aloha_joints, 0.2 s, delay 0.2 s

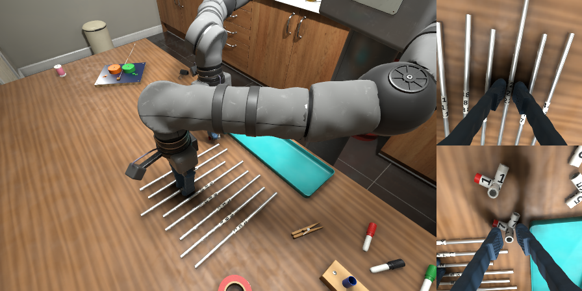R joints 62 18 -74 89 -145 104 -75, 522 11 832, 0 18 -98, -95 -31 -6, 21. L joints 70 16 -76 54 -142 103 19, 665 139 813, 0 0 -100, 26 -97 0, 12. Camera 693 458 1300, -24 -62 -74, -92 39 -3
[1.224, 0.276, -1.327, 0.937, -2.482, 1.794, 0.334, 0.10, 1.090, 0.316, -1.292, 1.553, -2.523, 1.812, -1.311, 0.17]

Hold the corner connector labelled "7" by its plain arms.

[1.216, 0.271, -1.326, 0.926, -2.483, 1.782, 0.335, 0.07, 1.087, 0.316, -1.293, 1.550, -2.524, 1.807, -1.311, 0.17]
